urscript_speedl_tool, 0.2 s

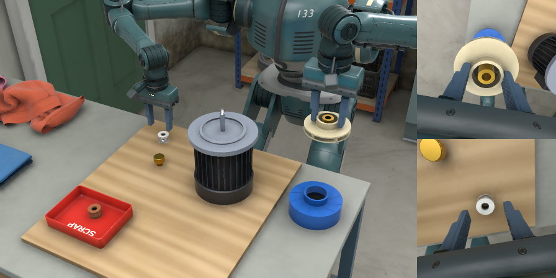R -168 859 1269, -1 100 -1, -88 0 47, 51. L 228 636 944, 0 100 0, -88 0 48, 47. Base. Camera 936, -2 59 81, 100 3 0

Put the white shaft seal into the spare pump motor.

speedl(in_tool([-0.021, -0.004, 0.001, 0.01, -0.04, 0.00]), a=5) # right
rq_move(137) # right
speedl(in_tool([0.000, 0.000, 0.000, 0.00, 0.00, 0.00]), a=5) # left
rq_move(168) # left
set_base([0.000, 0.000, 0.00])
